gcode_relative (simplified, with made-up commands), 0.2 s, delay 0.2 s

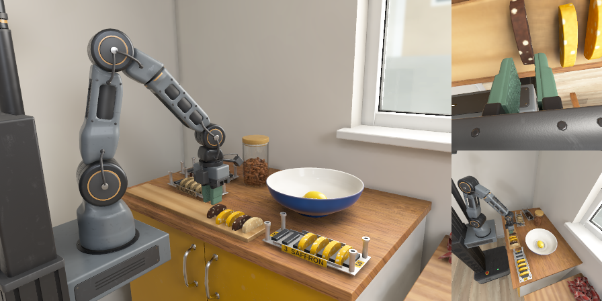R 336 -120 971, -1 0 -100, -2 -100 0, 19. Base. Camera -378 -805 1362, 73 64 -24, 65 -76 -3

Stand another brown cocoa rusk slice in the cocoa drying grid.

G91 G1 X6.3 Y0.1 Z-11.1 A0.3 B0.3 C0.5 S19.4
